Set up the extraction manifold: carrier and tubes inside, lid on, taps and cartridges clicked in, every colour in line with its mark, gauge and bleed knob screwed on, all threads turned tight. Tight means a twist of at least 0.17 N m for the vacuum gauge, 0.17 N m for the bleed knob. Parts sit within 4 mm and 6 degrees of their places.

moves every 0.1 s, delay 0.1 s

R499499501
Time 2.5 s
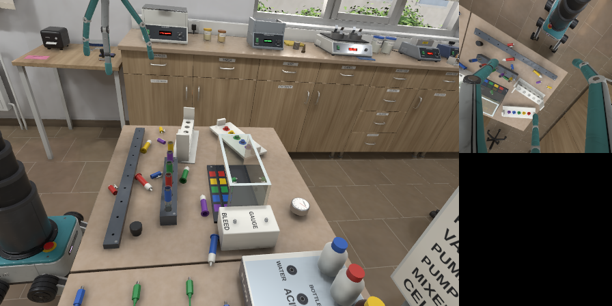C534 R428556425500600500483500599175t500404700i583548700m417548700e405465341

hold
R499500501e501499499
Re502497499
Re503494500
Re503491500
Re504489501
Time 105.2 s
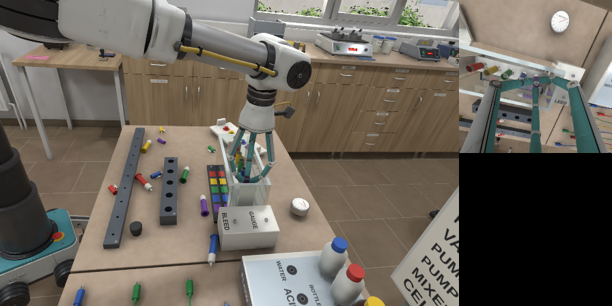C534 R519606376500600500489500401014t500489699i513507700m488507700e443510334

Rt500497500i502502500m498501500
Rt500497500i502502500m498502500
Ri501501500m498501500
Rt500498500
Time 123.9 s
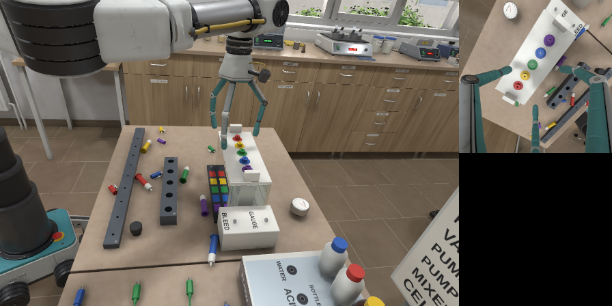C534 R507588401505600492404502472110t500440699i554531699m446531699e447520339

R485490535491488496500t500512500i490494500m511494500
R484493535491488496500t500512500i490494500m511494500
R484495536491488496500t500512500i490494500m510494500
R484496535491489496500t500512500i490494500m510494500
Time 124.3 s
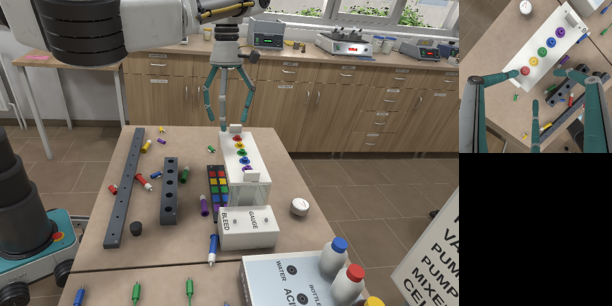C534 R503585412511598483409503459080t500455699i541524699m460523699e451520349

R484497535491489497500t500512500i490494500m510494500
R484499535490489497500t500512500i490494500m510494500
R484502535490488497500t500512500i490494500m510494500
R485505535490488497500t500512500i490494500m510494500
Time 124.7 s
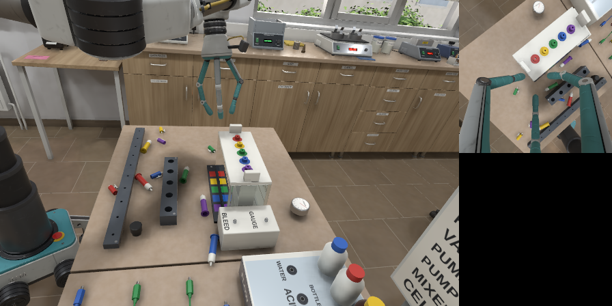C534 R499584423517595474415501447050t500471700i528516699m472516700e454519361

R485509534489488498500t500505500i490494500m511494500e505498540
R485513533489488498500t500505500i496498500m504498500e504494542
R486517531488488498500t500503500i496498500m505498500e502496541
R487521528488488498500t500504499i496497499m504497499e500498540
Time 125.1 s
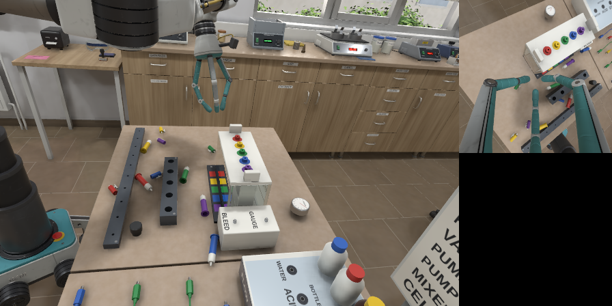C534 R495588434524591465424495436028t500481700i518511699m482510700e456518375

R488524525488488498500t500512496i484491494m516490494e499498541
R489527523488488499500t500501500i499500500m501499500e498501540
R490529521489489499500t500497502i503502502e496506538
R491530518489490500500t500493502
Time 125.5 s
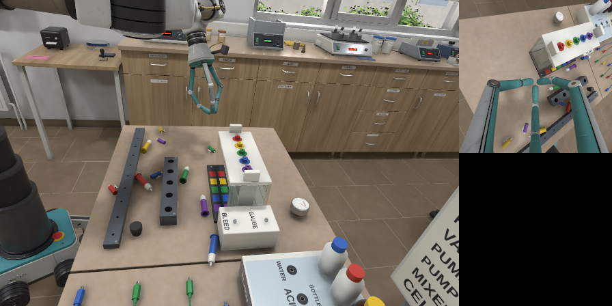C534 R492596442530585456433486427012t500487698i511507697m490505697e455518389

R492531517489490500500m497502501
R492533516489491500500
R492533516489491500500
R492531515489491500500
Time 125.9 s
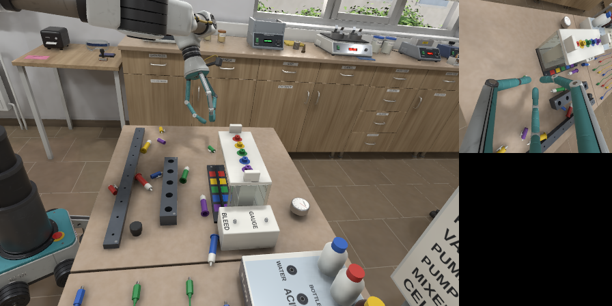C534 R490605447535579450440477423022t500482699i515509700m485508699e454522398

R492528514490492500500
R493523511492493500500
R495517509494495500500
R496511505496497500500
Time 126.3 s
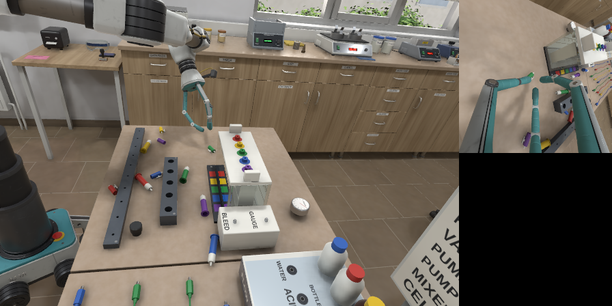C534 R488616451539573444448467421022t500482699i515509700m485508699e449529411

R497506503
R498502501499499499500
hold
hold
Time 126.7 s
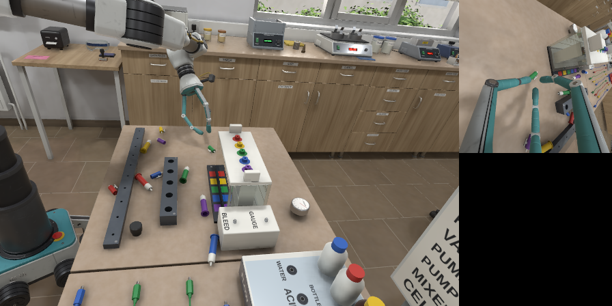C534 R488618452541571442450465421022t500482699i515509700m485508699e448530413

hold
R501502498
R504506494
R508513490
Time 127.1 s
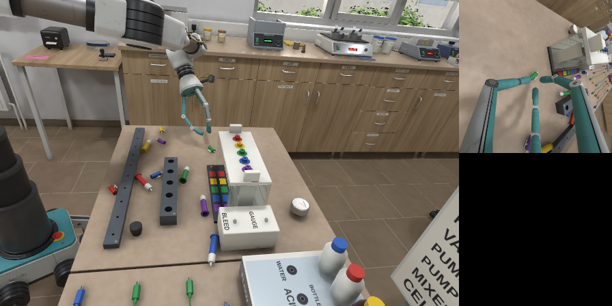C534 R489619452541571442450465421022t500482699i515509700m485508699e448531412

R510517486501501501500
R511520485
R510520485
R507517490
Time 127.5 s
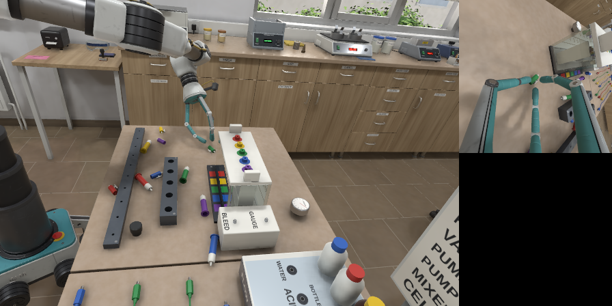C534 R492626447540572443449465421022t500482699i515509700m485508699e449534410

R503514495
R501509498
R499506500
hold
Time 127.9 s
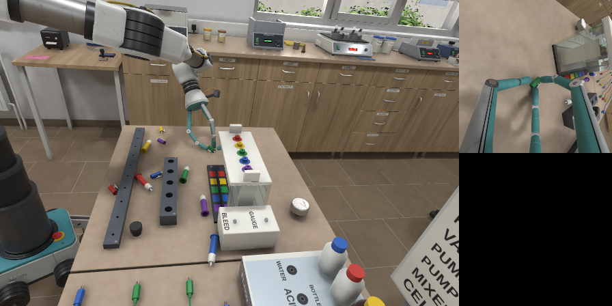C534 R494630446540572443449465421021t500484699i515509700m486509699e448536409

Rt500499501
hold
Rt500502501i496497500m503497500
Rt500503501
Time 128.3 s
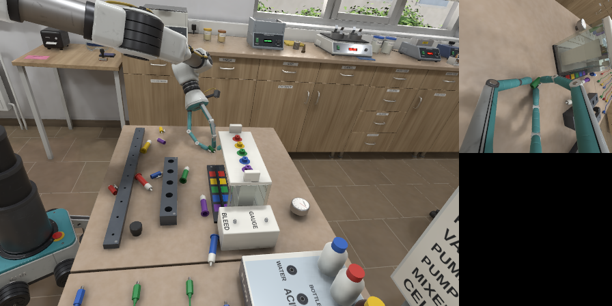C534 R494630446540571443449465421019t500485699i515509700m486509699e448536410

Rt500503501i495497500m503497500
Rt500498501i495497500m499499500
Ri495497500
Ri495497500
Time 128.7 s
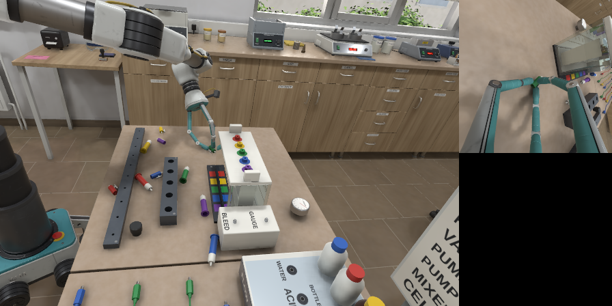C534 R494630446540571443449465421012t500488699i509505700m488508699e448536410

Rt500504499i495498498m505496498
Rt500506498i492496496m507495497
R499500499
R498497499i492496497m507495498
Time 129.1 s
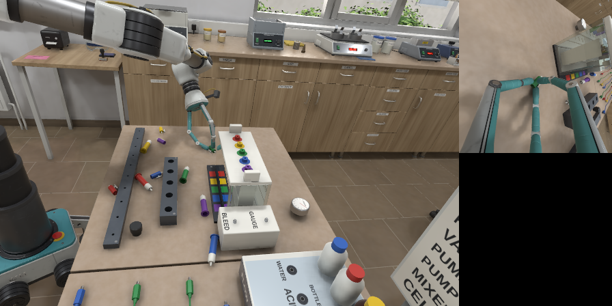C534 R494630446540571443449465421011t500489699i510505699m488508699e448536410

R498489499t500504499
R498479500
R499473500t500503499i498499499m504496498
R499474500t500504499i501501501m504495498
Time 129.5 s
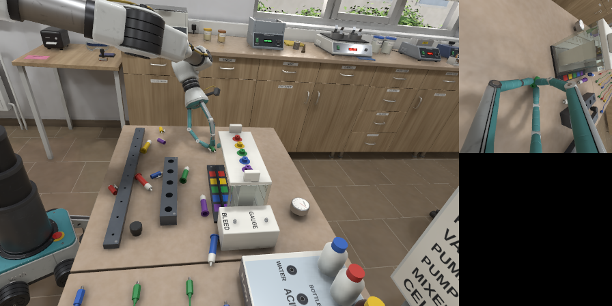C534 R493625445540572443450465421007t500488699i505503698m489508699e449533408

R499481500i502501501
Rm504494498
R498494500
Ri499500500
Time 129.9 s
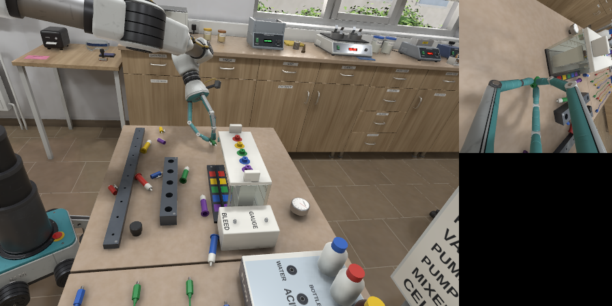C534 R494621445540572443450465421009t500488699i507504699m489507699e450530407

hold
hold
R500485496505502500500
R503470491512503500500
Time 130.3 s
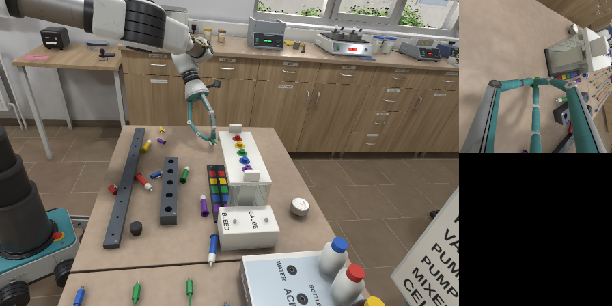C534 R493620445540572443449466421009t500488699i506504699m489507699e450530406

R506448482521505501500
R508433476528507502500
R510423472532509504500t500505499i500499500m505494498
R511420469534511505500t500506498m506493497
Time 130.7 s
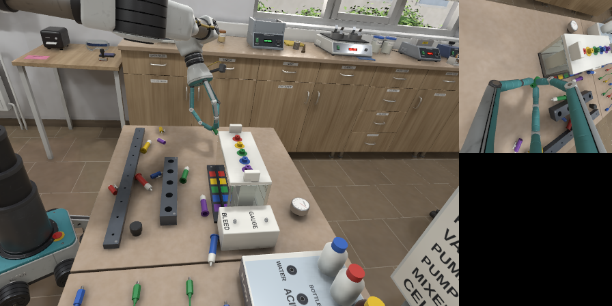C534 R496602440535586463444488418008t500488699i506503699m489507699e456518380

R513423462535513507500
R517431454536513509500t500505498
R522447442536514511500
R527464433535514513500
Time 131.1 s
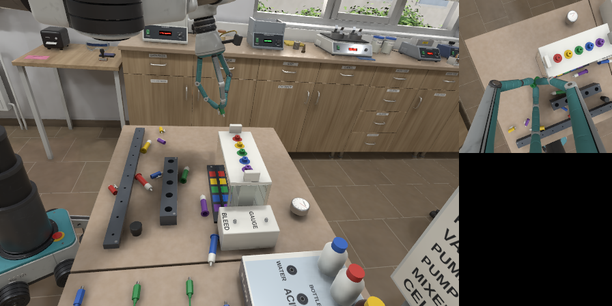C534 R501580428524597497432515428008t500488699i506503699m489507699e450513347

R530482426534514515500
R532497422533513516500
R532511423531513517500
R531521428529512517500
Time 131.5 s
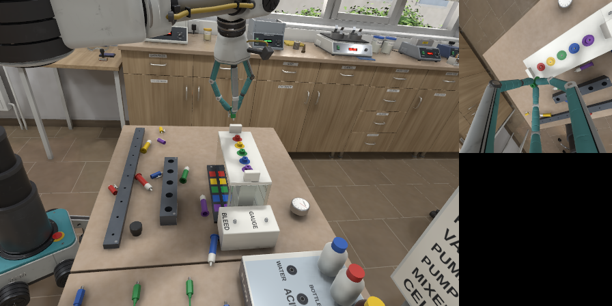C534 R510577405508594532419525448008t500488699i506503699m489507699e437516322

R524524446522510513500t500504499m504494498
R515524466514506508500
R506518484507503503500
R500512495
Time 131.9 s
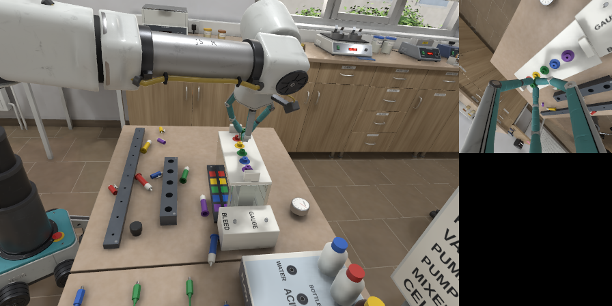C534 R516585391500586550412524460009t500488699i506503699m489507699e433519317

R498506499
hold
R498501501
hold
